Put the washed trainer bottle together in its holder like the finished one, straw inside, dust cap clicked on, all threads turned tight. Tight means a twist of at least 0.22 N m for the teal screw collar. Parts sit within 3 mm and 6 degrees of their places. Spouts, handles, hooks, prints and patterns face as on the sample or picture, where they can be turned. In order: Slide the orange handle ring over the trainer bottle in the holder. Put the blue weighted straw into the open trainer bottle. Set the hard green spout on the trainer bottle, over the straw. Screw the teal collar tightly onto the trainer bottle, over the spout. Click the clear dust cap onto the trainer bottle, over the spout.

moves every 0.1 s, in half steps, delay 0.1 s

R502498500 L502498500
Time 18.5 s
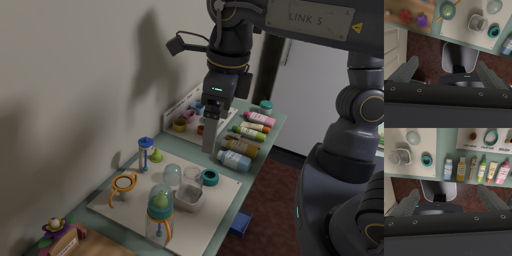C534 R541582458500600500528500596110e618521472 L520584372500600500528500596110e583520326

B503497500
B510490500
B515485500
B513487500
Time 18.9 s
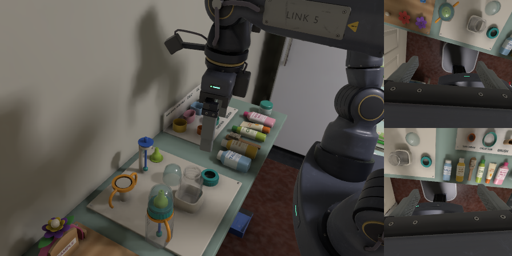C534 R540582460500600500528500596110e617521474 L518584374500600500528500596110e582520328

hold
hold
hold
hold
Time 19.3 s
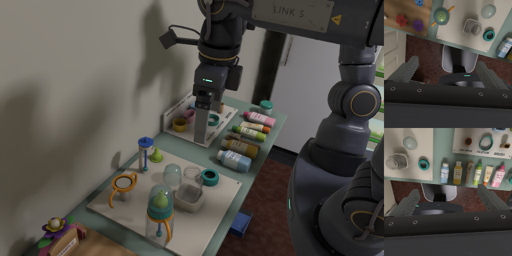C534 R538582464500600500528500596110e615521478 L517583378500600500528500596110e580520332

hold
hold
hold
hold
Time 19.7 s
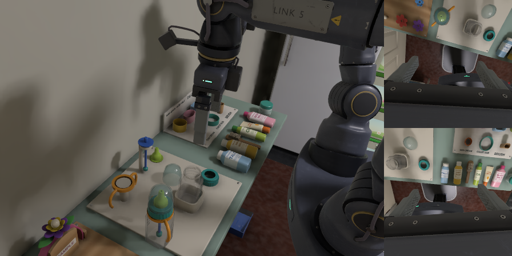C534 R538582464500600500528500596110e615521478 L516584378500600500528500596110e579520332

R510498508 L494510504500504500468
R519500519 L484524511500508500500
R534500536 L467544522500516500500
R548498548 L455560530500524500500
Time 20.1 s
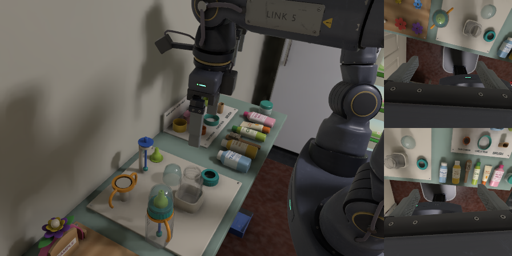C534 R540582467500600500528500596110e617521478 L514587380500600500532500595110e578520333

R557498557 L444576535500530500500
R555498555 L440580537500530502500
R542498540 L438582539502530502500
R525500525 L438582539502532502500
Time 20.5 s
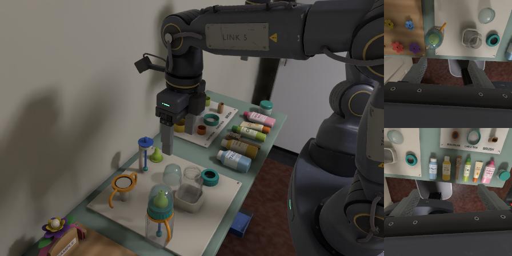C534 R551582478500600500528500596110e628520478 L502603387501600499551500586078e564523341

R513500511 L438584537500532502500
L440582539500532502500
L440580539502530502500
L440580537502530502500
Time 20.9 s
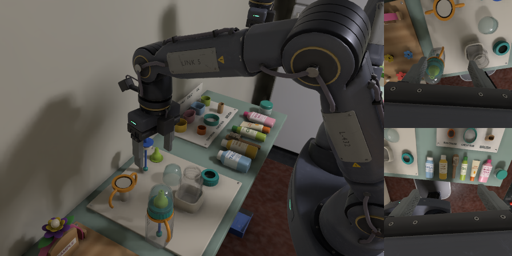C534 R553582481500600500528500596110e631520477 L488621396501600500570500572078e548531351

L438582537500532502500
L438582539500532502500
L444578537502528502500
L449572530502524502500
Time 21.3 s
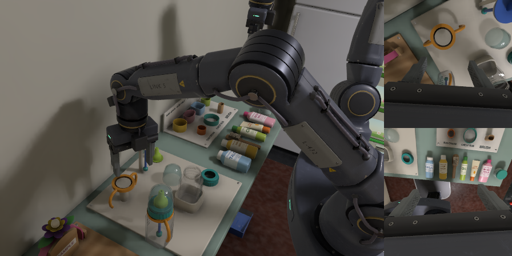C534 R553582480500600500528500596110e631520477 L475639404500600500584500554078e534545360

L469554520500516502500
R504498498 L486538509500508500500
L498516500
L502504498
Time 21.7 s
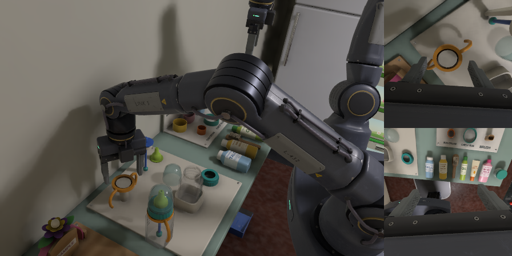C534 R553582480500600500528500596110e632520477 L469650407501600500589499545078e526557365

hold
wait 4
R504498498 L502496498
hold
R502498498
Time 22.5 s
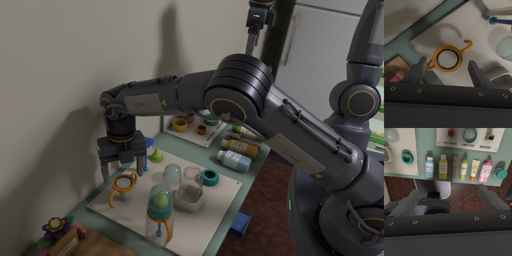C534 R553582480500600500528500596110e632520477 L469650407500600500589500545078e526557365

hold
L502500500
L502508500
L502518500
L502522498
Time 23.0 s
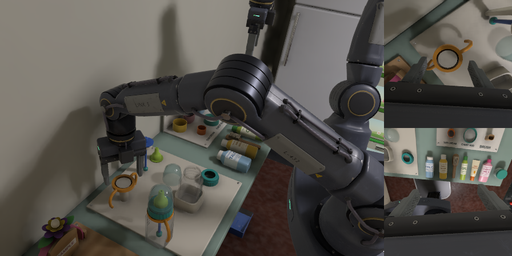C534 R553582480500600500528500596110e632520477 L469651407500600500589500545078e526557365

L502522498
hold
L502504500
hold
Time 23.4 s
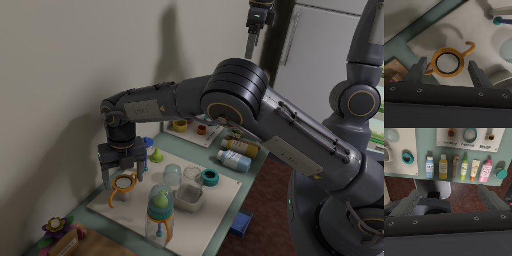C534 R553582480500600500528500596110e632520477 L469655407501600500589499545078e525559366

L502498500500500502476
hold
L502498498500500500500
hold
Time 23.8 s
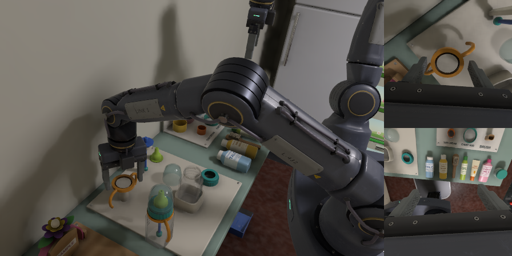C534 R553582480500600500528500596110e632520477 L469655407500600500589500545076e525559366

hold
L502500500
hold
L502500500500500500491
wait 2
L502486498500496500500
L506468500500492500500
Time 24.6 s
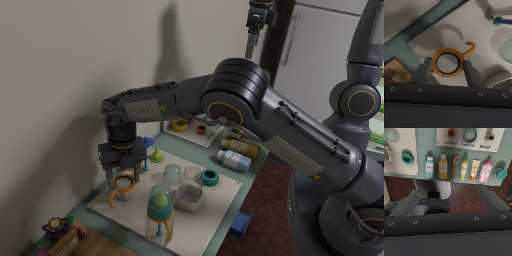C534 R553582480500600500528500596110e632520477 L469655407500600500589500545060e525559366

L522444499500482500500
L542430498500472500500
L560428499500466500500
L574436500500464500500
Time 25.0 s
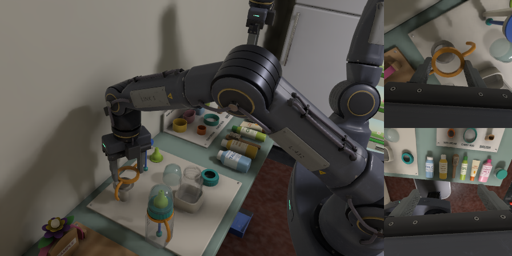C534 R553582480500600500528500596110e632520477 L474645407500600500583500556060e530551364

L582442500500462500500
L584442500500460498500
L584444500500462498500
L582444500500462498500
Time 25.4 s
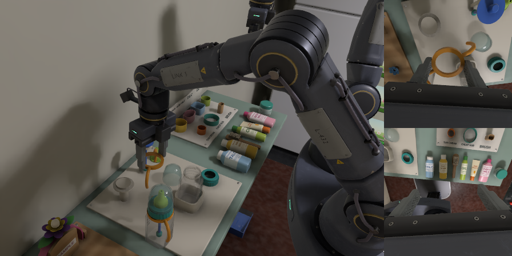C534 R553582480500600500528500596110e632520477 L490632408500600500564500577060e542537361

L578452500500462500500
L574466500500462500500
L564492501500462498500
L552516500500464498500
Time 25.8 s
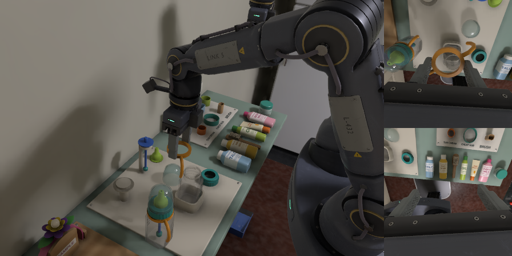C534 R553582480500600500528500596110e632520477 L506622408499600500540500592060e555527358

L536544498500468500500
L522562499500472500500
L510558498500480500500
L504542500500488500500
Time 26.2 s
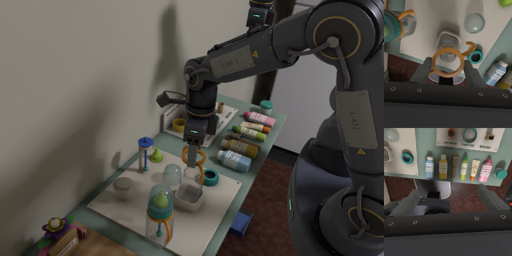C534 R553582480500600500528500596110e631520477 L515630408500600500517500599060e557526360

L502518498
hold
L500498498
hold
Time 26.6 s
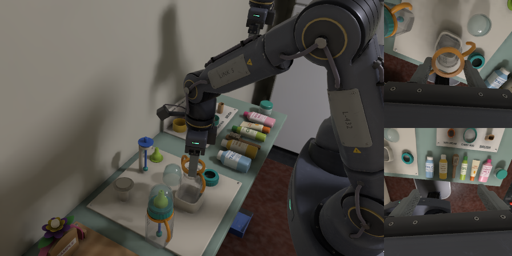C534 R553582480500600500528500596110e632520477 L515636408500600500511500599060e555528362

hold
hold
L502510500
L502520500
L502528500500498500500
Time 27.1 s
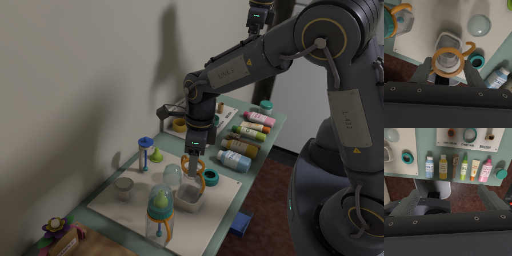C534 R553582480500600500528500596110e632520477 L515637408500600500512500599060e554528363

L502530498
L502528498
L502522498
L502512498
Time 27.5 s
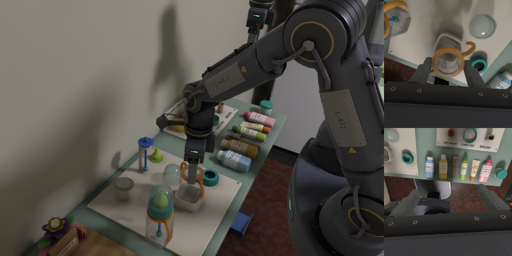C534 R553582480500600500528500596110e632520477 L515643408500600500511500599060e552530365

hold
hold
L502498498500500500514
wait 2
L500500500
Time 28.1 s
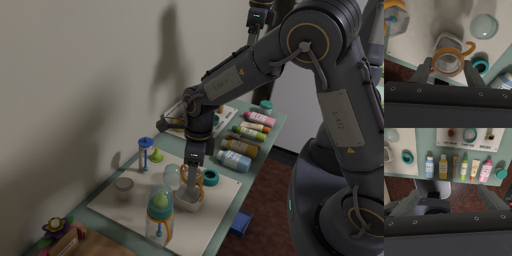C534 R553582480500600500528500596110e632520477 L515645408500600500511500599060e551531366

hold
hold
L502496498
L502488498
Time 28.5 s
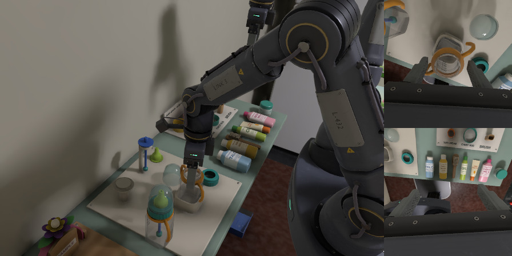C534 R553582480500600500528500596110e632520477 L515645408500600500511500599074e551531366

L498476502500502500460
L487458513500502502460
L473448523500504500460
L452456538500508500462
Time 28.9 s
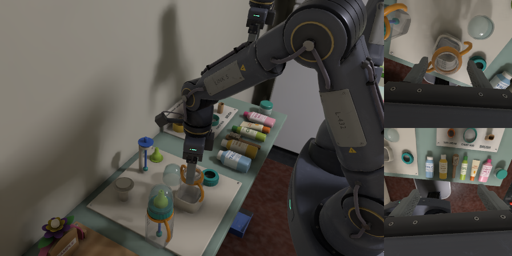C534 R553582480500600500528500596110e632520477 L513640409500600500512500599070e552530365

L434472551500510500500
L425482560500510500500
L425482562502510500500
L427482560502512500500
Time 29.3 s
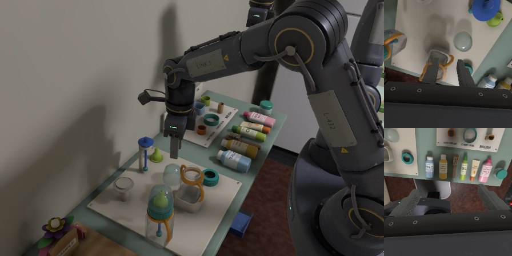C534 R553582480500600500528500596110e632520477 L500633419500600500518500598032e547535371

L429484557500512502500
L436488551500510502500
L450494540500506502500
L467506524502504502500
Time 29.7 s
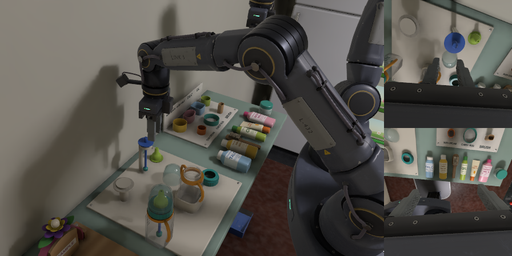C534 R553582480500600500528500596110e632520477 L485630432500600500526500597032e539546380

L486516511502504502500
L496512502
L500504500500500500500
L502498498
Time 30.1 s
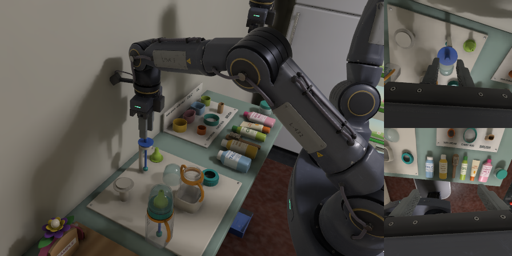C534 R553582480500600500528500596110e632520477 L481632435500600500528500596032e536551384

hold
R502498498
hold
L502504498
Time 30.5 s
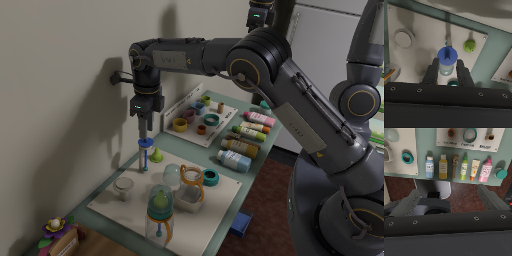C534 R553582480500600500528500596110e632520477 L481632435500600500528500596032e536551384

L502516496
L500526496
L500528498
L502520498
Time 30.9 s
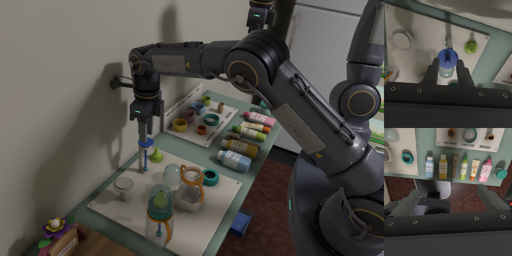C534 R553582480500600500528500596110e632520477 L481636435500600500528500596032e536552384

hold
hold
hold
L502500498500500500476
hold
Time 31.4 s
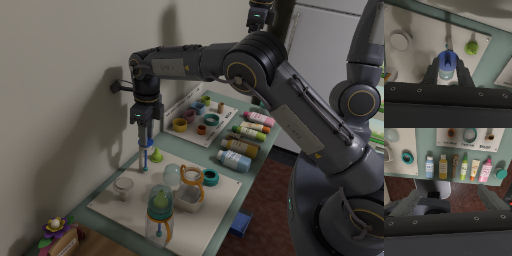C534 R553582480500600500528500596110e632520477 L481638435500600500528500596032e535553384

hold
hold
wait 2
L500498498500500500495
hold
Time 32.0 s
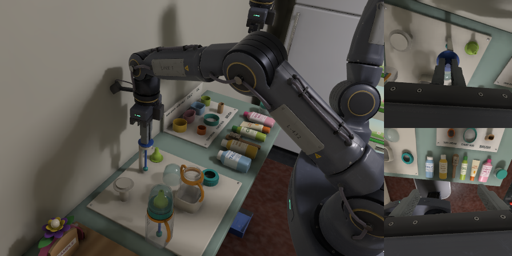C534 R553582480500600500528500596110e632520477 L481638435500600500528500596011e535553385

hold
hold
L502486498
L502468498500502500500
L502438500500504500500
